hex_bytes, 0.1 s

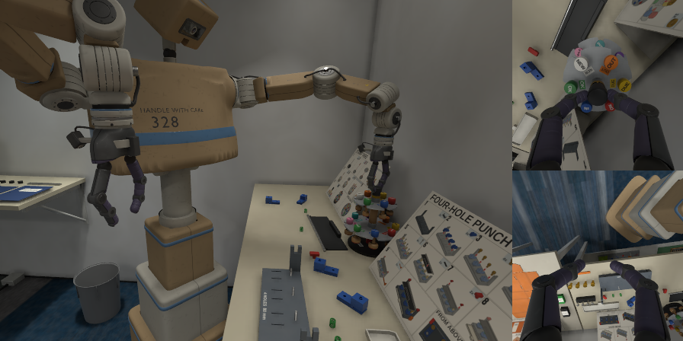R -230 194 440, 0 100 0, 23 0 97, 38, tips 0 -27 146, 0 27 147. L 418 284 874, 0 100 0, 80 0 60, 24, tips 0 21 145, 0 -20 146. Base. Camera 1291, 0 26 97, 100 -1 0

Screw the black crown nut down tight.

800800800800800800B3A8008008008008008008008008007F88038CEEDC800800800800800800800800800
